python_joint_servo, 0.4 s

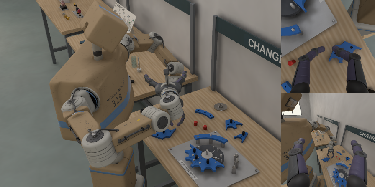R joints 106 56 -95 108 4 55 -167, 320 -85 638, -29 95 -7, 96 29 2, 126, tips 0 -74 146, 0 74 147. L joints 37 68 -74 108 -45 -8 126, 271 307 92, 8 -41 -91, -98 -20 0, 19, tips 0 19 144, 0 -16 145. Torso joints 735. Base. Camera 601 -1279 1365, -26 80 -55, 96 26 -7
right.servo_j([1.857, 0.974, -1.653, 1.885, 0.068, 0.963, -2.919])
right.gripper.move(0.126)
right.move_thumb(0.000, -0.074, 0.146)
right.move_index(0.000, 0.074, 0.147)
left.servo_j([0.638, 1.189, -1.285, 1.882, -0.791, -0.135, 2.206])
left.gripper.move(0.019)
left.move_thumb(0.000, 0.019, 0.144)
left.move_index(0.000, -0.016, 0.145)
torso.move(0.735)
base.move(0.000, 0.000, 0.000)

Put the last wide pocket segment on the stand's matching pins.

right.servo_j([1.856, 0.970, -1.654, 1.879, 0.068, 0.966, -2.920])
left.servo_j([0.062, 1.353, -1.383, 1.964, 0.229, -0.062, 2.251])
left.gripper.move(0.025)
left.move_thumb(0.000, 0.022, 0.146)
left.move_index(0.000, -0.021, 0.147)
